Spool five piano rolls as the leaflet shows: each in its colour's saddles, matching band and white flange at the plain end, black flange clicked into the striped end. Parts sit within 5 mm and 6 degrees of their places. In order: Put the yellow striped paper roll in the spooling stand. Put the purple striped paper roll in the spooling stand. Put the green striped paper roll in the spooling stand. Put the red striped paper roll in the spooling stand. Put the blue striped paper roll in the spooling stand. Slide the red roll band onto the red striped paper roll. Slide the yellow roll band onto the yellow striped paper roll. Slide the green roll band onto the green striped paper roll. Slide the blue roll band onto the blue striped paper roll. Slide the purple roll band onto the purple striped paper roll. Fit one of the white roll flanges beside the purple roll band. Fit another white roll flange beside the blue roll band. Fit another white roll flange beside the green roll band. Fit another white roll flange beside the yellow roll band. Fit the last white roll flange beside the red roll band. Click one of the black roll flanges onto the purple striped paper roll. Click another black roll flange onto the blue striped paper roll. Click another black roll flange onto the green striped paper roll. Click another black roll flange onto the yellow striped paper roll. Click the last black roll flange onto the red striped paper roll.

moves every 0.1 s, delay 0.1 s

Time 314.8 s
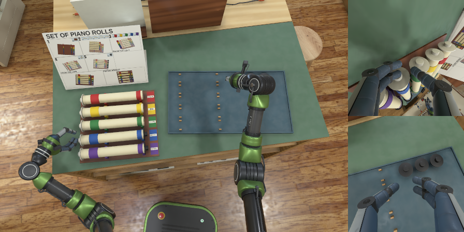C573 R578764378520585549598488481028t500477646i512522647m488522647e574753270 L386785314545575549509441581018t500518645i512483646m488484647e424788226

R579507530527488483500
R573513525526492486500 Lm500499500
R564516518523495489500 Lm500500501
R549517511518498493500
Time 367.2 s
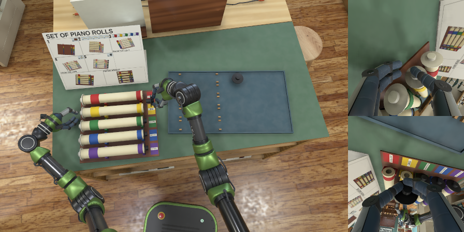C573 R480768354449586493536515408008t500486645i512503644m488518647e541755265 L382790340546574549532435569017t500518645i512483646m488484647e414776242

R496510497 L508499499
hold
hold
hold
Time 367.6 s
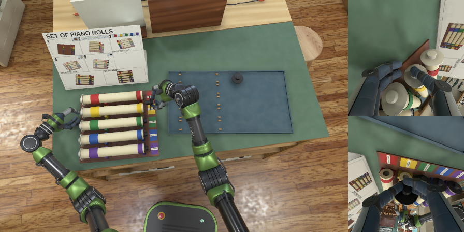C573 R478771353449586493537514408008t500486645i512503644m488518647e541756264 L384790340546574549532435569017t500518645i512483646m488484647e415777242

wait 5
R503490502502500500500 L495499499
R506483504 L490499498
R506486502 L492499499
R504496497499500500500 L499499499499500500500
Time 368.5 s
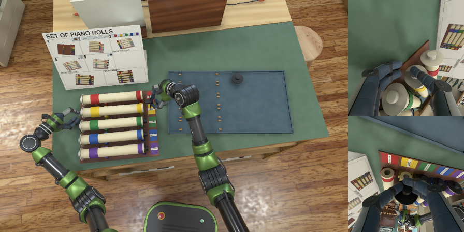C573 R479769354449586494536515408008t500486645i512503644m488518647e541755265 L382790340546574549532435569017t500518645i512483646m488484647e414776242

R500507495 L506499500
R496512495 L509498500
L508498499
hold
